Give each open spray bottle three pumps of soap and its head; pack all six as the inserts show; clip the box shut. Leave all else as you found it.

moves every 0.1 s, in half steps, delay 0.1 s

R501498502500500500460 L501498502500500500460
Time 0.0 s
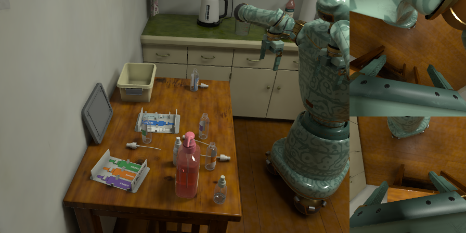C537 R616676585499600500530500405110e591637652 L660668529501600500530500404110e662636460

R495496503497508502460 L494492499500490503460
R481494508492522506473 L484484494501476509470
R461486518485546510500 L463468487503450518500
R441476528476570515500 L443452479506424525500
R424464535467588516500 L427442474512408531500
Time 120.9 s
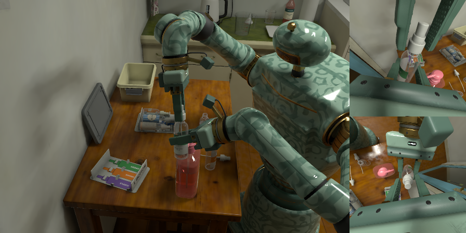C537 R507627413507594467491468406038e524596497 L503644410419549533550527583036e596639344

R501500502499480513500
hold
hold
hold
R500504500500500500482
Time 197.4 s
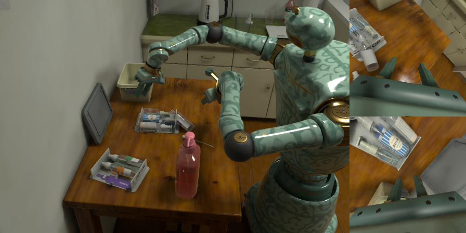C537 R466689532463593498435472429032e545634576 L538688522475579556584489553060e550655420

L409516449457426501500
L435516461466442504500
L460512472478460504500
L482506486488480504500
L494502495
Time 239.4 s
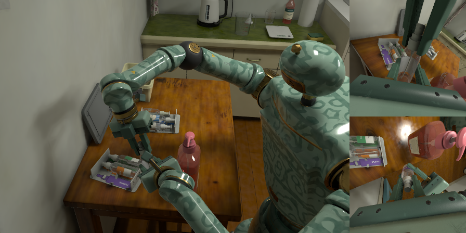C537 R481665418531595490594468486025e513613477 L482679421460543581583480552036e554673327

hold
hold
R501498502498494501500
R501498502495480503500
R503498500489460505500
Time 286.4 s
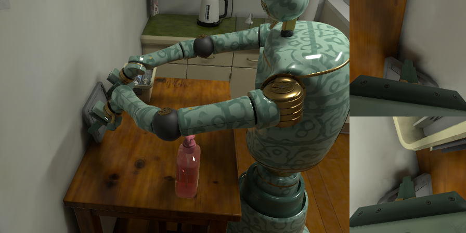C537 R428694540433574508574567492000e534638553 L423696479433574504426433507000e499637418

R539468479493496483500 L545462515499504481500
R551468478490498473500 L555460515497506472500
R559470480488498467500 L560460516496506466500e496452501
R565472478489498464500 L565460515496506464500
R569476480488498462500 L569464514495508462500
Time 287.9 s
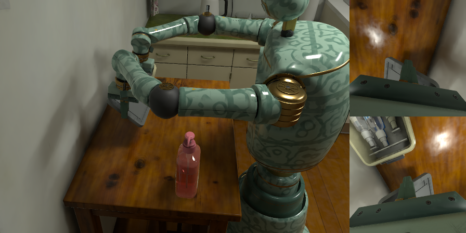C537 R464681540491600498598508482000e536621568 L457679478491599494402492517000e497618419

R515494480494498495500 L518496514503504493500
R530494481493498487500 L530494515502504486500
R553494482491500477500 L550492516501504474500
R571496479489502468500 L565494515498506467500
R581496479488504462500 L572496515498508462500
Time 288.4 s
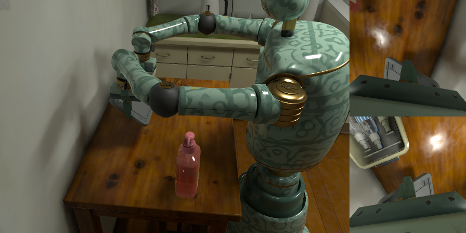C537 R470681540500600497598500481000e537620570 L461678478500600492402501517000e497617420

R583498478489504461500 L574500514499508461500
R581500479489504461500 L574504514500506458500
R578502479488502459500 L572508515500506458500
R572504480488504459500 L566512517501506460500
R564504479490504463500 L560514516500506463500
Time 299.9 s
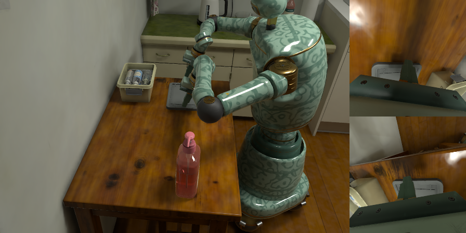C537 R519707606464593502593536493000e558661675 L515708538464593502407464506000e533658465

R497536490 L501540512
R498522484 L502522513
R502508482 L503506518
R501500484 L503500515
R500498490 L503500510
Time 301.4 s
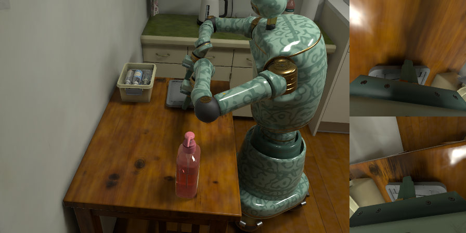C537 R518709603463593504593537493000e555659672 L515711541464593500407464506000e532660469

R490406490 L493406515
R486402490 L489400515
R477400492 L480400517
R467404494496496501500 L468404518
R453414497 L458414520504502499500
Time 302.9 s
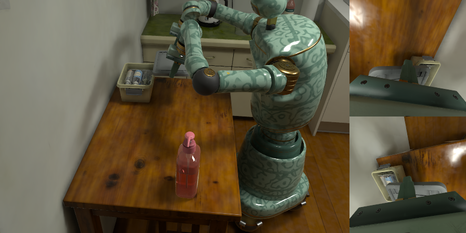C537 R502670606464593503593536493000e551637669 L499673544464593500407464505000e529636474

R469494495 L471492518
R443496499 L445494522504502499500
R424502503 L425498526
R413510506497496500500 L414510527
R409520506 L411520530503502500500
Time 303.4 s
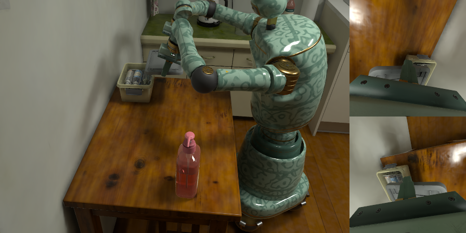C537 R491670608465593503593536493000e549637666 L488672546465594500406465505000e528636479

R409528506 L412528528503502500500
R413536506498498501500 L414534527
R417540505 L418540527
R424540503498498501500 L426540524503502500500
R441532500 L444532521
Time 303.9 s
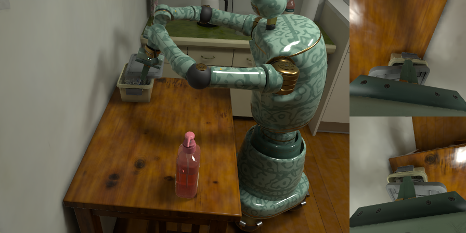C537 R468678612466594503594534493000e542642656 L465680551466594500406466505000e525641493

R462520498 L464520518
R484506494 L485506513
R496498491 L498500511
L504496509503502500500
R502498489 L504496509
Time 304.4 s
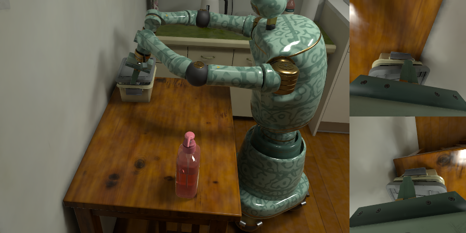C537 R459684614466594503594535494000e539644649 L456686553466594500406466505000e524643501

hold
R502496489497498500500
R502496489 L504496509
hold
hold
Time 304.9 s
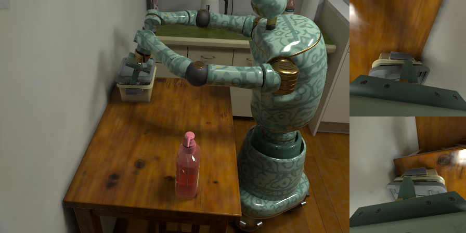C537 R458684614466594503594534494000e539644649 L456686553466594500406466505000e524643501

R496500483501498494500 L496506508505504494500
R492502479502500489500 L490516507509506489500
R495508479501500492500 L491520509
R500514483 L499516513
R503512488 L506508518
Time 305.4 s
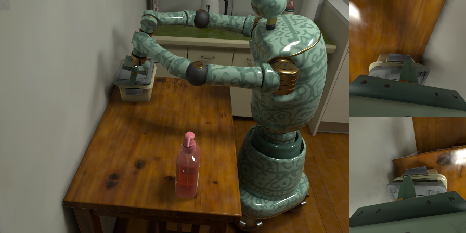C537 R457685613471595506595530493000e537643643 L453689551471596503405471505000e525645504

R503506488 L506504518
R503500490 L505500521
R504500495 L507498524502502499500
R505506497493498500500 L509496526499502498500
R507512493488498501500 L508496521496504501500
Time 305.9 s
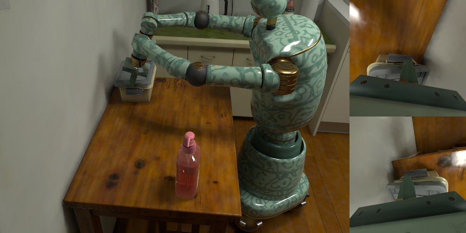C537 R457687614471595506595530493000e537644644 L453691553471596502404471505000e525646506

R508510487 L512496516
R511504485493498500500 L515496514
R514500482 L517496513
R516500484 L517498513503502500500
R511500485497498502500 L513500515502502503500
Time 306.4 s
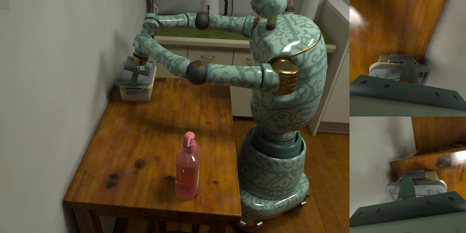C537 R459690615470595503595530492000e539647648 L455691554470595499405470506000e525645506

R508502484497498507500 L510502515505502507500
R506506484497496510500 L510504515504504509500
R506508484496496508500 L510508515503504508500
R504510485496498505500 L508510514e500502493
R504508485 L506510515e500496500
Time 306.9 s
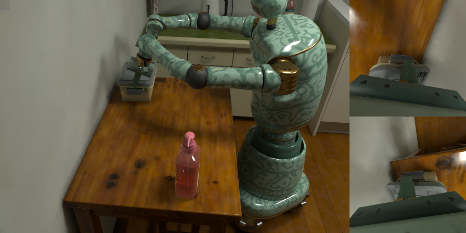C537 R460690615464593503593536492000e540649652 L456692553464593499407464506000e524647501

hold
hold
hold
hold
hold
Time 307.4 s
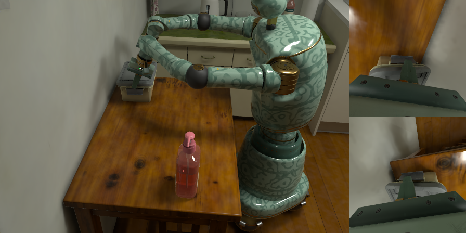C537 R460691615463593503593537492000e541650653 L456692553464593499407464506000e524646500

R502504486
hold
hold
hold
R504496499 L502498499
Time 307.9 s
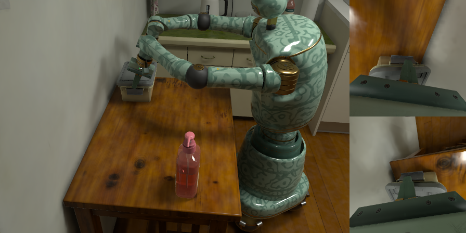C537 R460691615463593503593537492000e541650653 L456692553464593499407464506000e524646500

R504488509 L500490483
R503470510 L499472481
R504456499 L502456496
R500464480 L505464521
R497482465 L506482535
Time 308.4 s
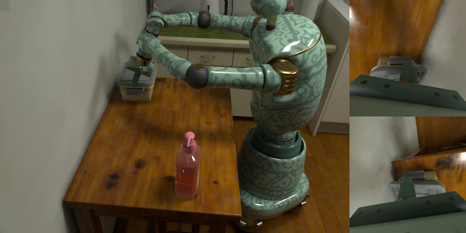C537 R461685616464593501593536492000e541646653 L456686552464593501407464507000e524642499

R496500464 L503500535
R499510471 L503510528
R501520484 L503520518
R501526494 L502526506
R502528499 L501528502
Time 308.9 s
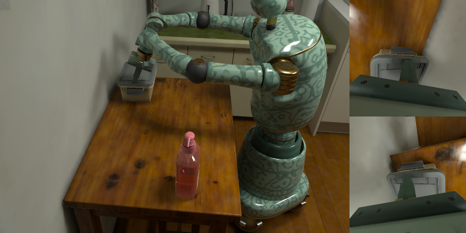C537 R460686609464593501593536492000e539647649 L457688559464593501407464507000e525643505

R502530499 L501534502
R500526500 L501526502
R500522500 L500520500
R500508500 L500506500500500497500
R500490503 L500488497
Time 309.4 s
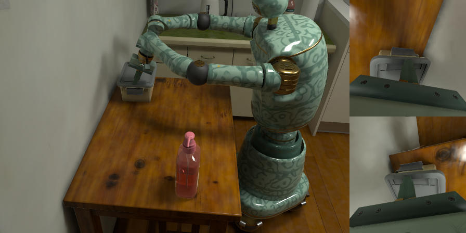C537 R460688609462593501592538492000e539648650 L457690559463593501407463507000e525645505

R501470509 L499468491
R502456516 L500452486
R504464512 L503464488
R502486503
R500498500 L500500500
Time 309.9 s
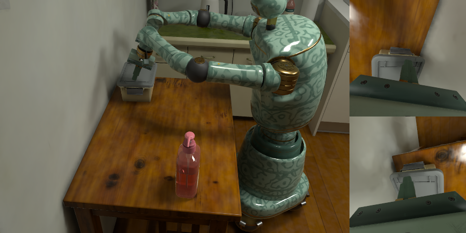C537 R461682611464593501593536492000e539644651 L457683557464593501407464507000e525640503

hold
hold
L502498499
hold
hold
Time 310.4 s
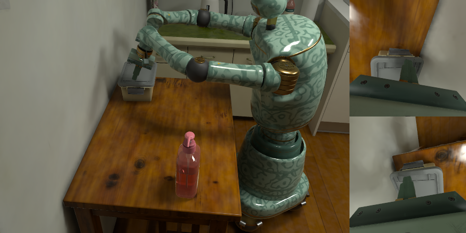C537 R460682611464593501593536492000e539644651 L457683557464593501407464507000e525640503

R500498503501486504500 L500498497502514503500
R499494506501472509500 L498494497502532506500
R497486510503450518500 L495488493504558512500
R496478515507430527500 L496478491504580519500
R496468522511418536500 L494466485504594529500
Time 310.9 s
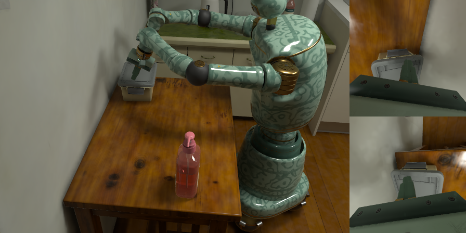C537 R460680612458591494590542511000e542645655 L456682556462592510412460527000e524642497

R496458525513416542500 L494458482504598536500
R498456528517416547500 L495456476503596545500
R499460530520420552500 L495458476502592550500
R499472530525424559500 L497466475502588558500
R501484529525428563500 L498478477502584565500
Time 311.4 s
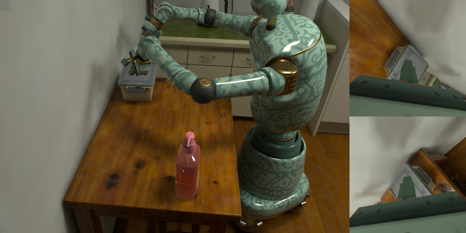C537 R459671619440573467537562570000e553650671 L455672551457577548478440577000e528647476

R503506528528436566500 L498498477503578569500
R502528523528442566500 L500516480502570572500
R501552519528450563500 L501540484505560573500
R502570513526458560500 L502558489505552573500
R503584508522466555500 L503578493505544568500
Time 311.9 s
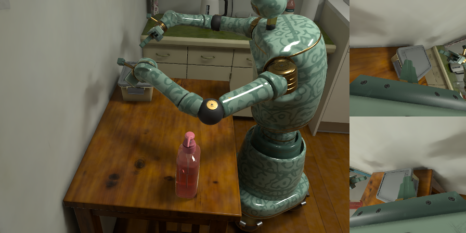C537 R459674625430546445460540583000e564663680 L454673546461549578563453562000e535662464

R502592503519472550500 L503590498505536563500
R503594500516480543500 L504598499506528553500
R503588498513486532500 L506596501504522544500
R503566498510492520500 L504574502502514530500
R502544499505494511500 L504550502503508518500
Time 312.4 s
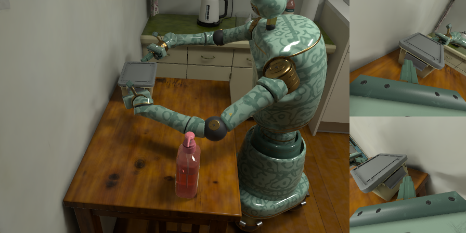C537 R459697626429526434433505574000e570683675 L455696545467527590593493536000e541682469

R502522499 L503524500
hold
hold
hold
hold
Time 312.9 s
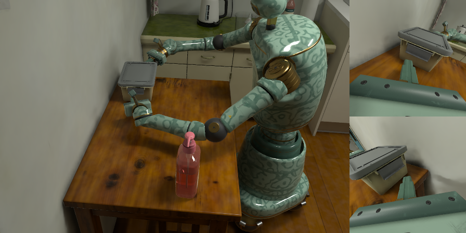C537 R459703626430524433431500572000e570687672 L455703545468523592594499533000e541686472

hold
hold
R499506478500498500500 L504512517498496501500
R497514455500494500500 L506526533498494501500
R496516446 L507524544
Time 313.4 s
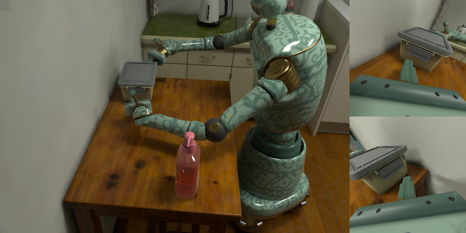C537 R459704625430524433431500572000e570687671 L456704546467524591594500534000e542687472

R499508451 L503510545500498500500
R501502457 L503504542
R503498466 L503500535
R500492480 L501494519
R501486494 L502486506
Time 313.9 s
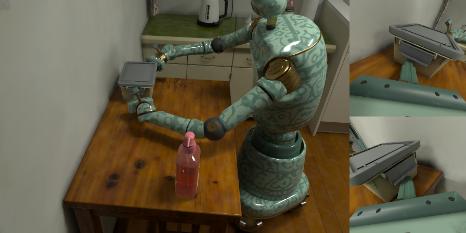C537 R459706613432524431429500571000e567689667 L456708557465524591593500536000e541689478

R501482504 L501484494
R501484509 L500484490
R500484514 L501486484
R501484519 L502486482
R502484520 L502484479
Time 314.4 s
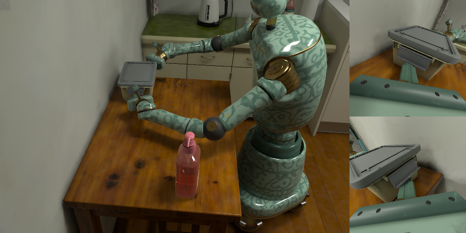C537 R458703614432524431429500571000e567688669 L456705556465524591593500536000e541688476

R503484518 L502482482
R502484516 L501484487
R501482512 L500484490
R502480506 L503482493
R501478502 L501478494
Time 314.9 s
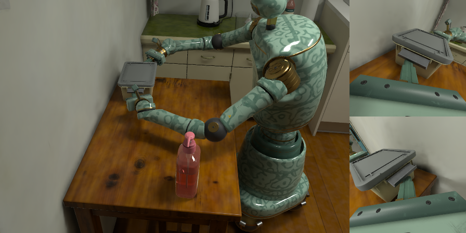C537 R459699618432524431429500571000e567685671 L456701552465524591593500536000e541687473

R501474502 L500474497
R501472502 L500472497
R500472497 L501472502
R501472492 L503472508
R502480486 L503480515
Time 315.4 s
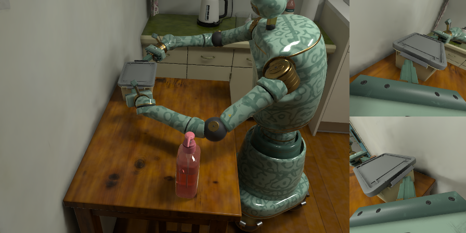C537 R459693618432525431429500571000e567682673 L456694551465524591593500536000e540684471

R500488480 L502488520
R500494473 L503494528
R501494467 L503498532
R503496470498498501500 L504498529
R503496476 L505498521
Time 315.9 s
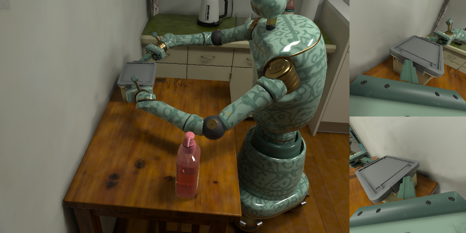C537 R458691615431525432430500572000e566681673 L456692555464524590593500537000e539683472

R503496493 L506498505
R504494512 L506496484
R502490538 L504490460
R502484555 L500484446
R502488540 L501490460
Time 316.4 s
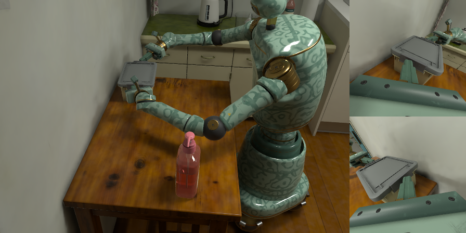C537 R459690619431524431429500571000e567681674 L456692551465524591593500536000e540683470

hold
L500498497
hold
hold
hold
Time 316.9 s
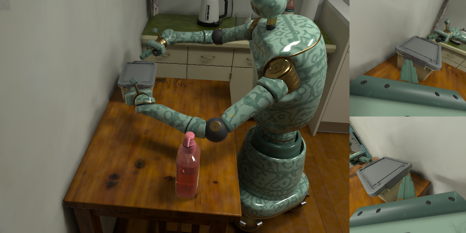C537 R459688624432524431429500570000e568680675 L456690546465524591593500536000e541682467

R502488506500500500540 L501488494500500500540
R502476513500500500540 L501476487500500500540
R502456523501500502540 L503456476500500500540
R502442530500500500540 L502442469500500500540
R502432533500500500540 L502434464
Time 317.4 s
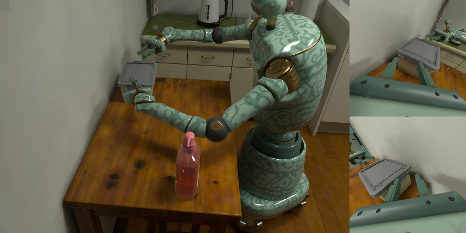C537 R459684626432524431429500570040e568678676 L456686544465524591593500536052e541680465

R502434533 L503436466
R501450526 L501448474
R501466519 L500466483
R501484509 L501484492
hold
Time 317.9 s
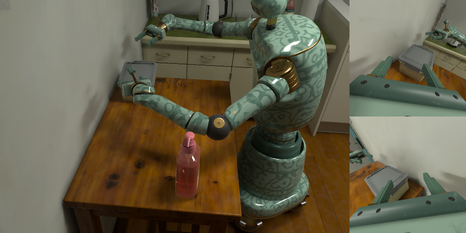C537 R459670634432524431429500570080e567670680 L456672536465524591593500536080e541673460

hold
hold
hold
hold
hold
